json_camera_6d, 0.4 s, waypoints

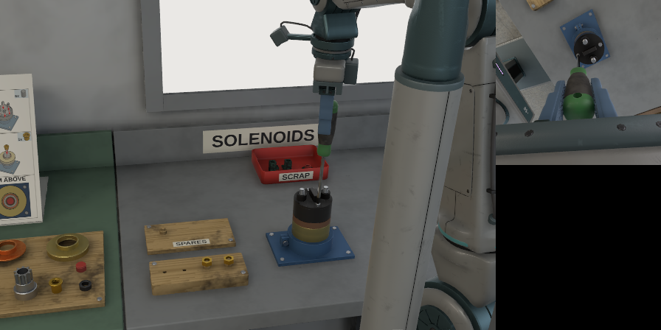R 132 -73 1111, -2 88 47, 16 -46 87, 31. Base. Camera 730, 3 -88 -47
{"arm": {"position": [0.132, -0.073, 1.111], "rotation": [-0.986, -0.097, 0.133, 0.163, -0.458, 0.874], "gripper": 0.031}, "base": [0.000, 0.000, 0.000]}

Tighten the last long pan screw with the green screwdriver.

{"arm": {"position": [0.132, -0.070, 1.112], "rotation": [-0.444, -0.429, 0.787, 0.896, -0.188, 0.403], "gripper": 0.022}, "base": [0.000, 0.000, 0.000]}
